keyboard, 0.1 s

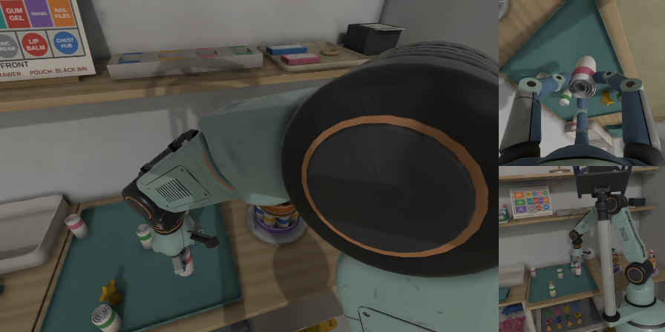R -166 518 311, -5 99 16, -72 7 -69, 39, tips 0 -27 146, 24 14 146, -24 14 145. Base. Camera 730, 0 63 78, 100 0 0

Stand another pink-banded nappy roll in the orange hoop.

> d27 r2 w9 e1 x15
